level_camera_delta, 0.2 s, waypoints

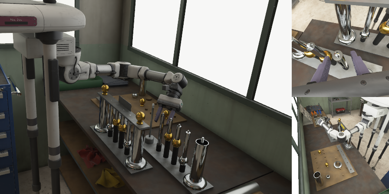R 130 573 1196, -33 71 -63, -88 0 47, 50. Base. Camera 1563, 3 36 93, 100 -9 0

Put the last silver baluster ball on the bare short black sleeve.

R499447505500498501500 B500500500
